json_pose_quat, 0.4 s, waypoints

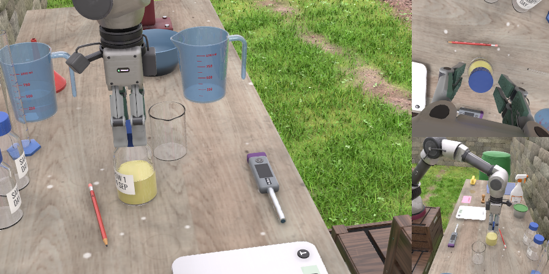R 8 -680 144, -1 -2 -100, -100 5 0, 71. Camera 825 -664 608, -85 11 -52, 15 99 -3
{"arm": {"position": [0.008, -0.680, 0.144], "rotation": [0.008, 0.689, -0.724, 0.004], "gripper": 0.071}}

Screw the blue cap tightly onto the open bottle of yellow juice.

{"arm": {"position": [0.008, -0.680, 0.220], "rotation": [0.007, 0.689, -0.724, 0.003], "gripper": 0.112}}
